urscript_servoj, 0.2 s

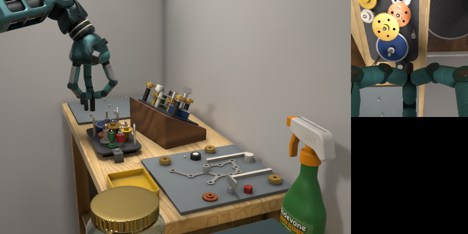R joints 9 -10 108 -35 -78 -118, 340 -103 104, 0 0 -100, -35 94 0, 7, tips 0 -12 136, 10 6 136, -10 6 136. Torso joints 840. Base. Camera -384 -744 379, 83 46 -32, 49 -87 1
servoj([0.1587, -0.1775, 1.8919, -0.6050, -1.3684, -2.0638])
rq_move(244)
set_thumb([0.000, -0.012, 0.136])
set_index([0.010, 0.006, 0.136])
set_middle([-0.010, 0.006, 0.136])
set_torso([0.840])
set_base([0.000, 0.000, 0.0000])

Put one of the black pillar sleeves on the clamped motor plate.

servoj([0.3082, -0.2404, 1.9758, -0.5358, -1.2878, -2.2336])
rq_move(255)
set_thumb([0.000, -0.006, 0.132])
set_index([0.001, 0.001, 0.129])
set_middle([-0.002, 0.001, 0.130])
set_base([0.000, 0.000, 0.0002])
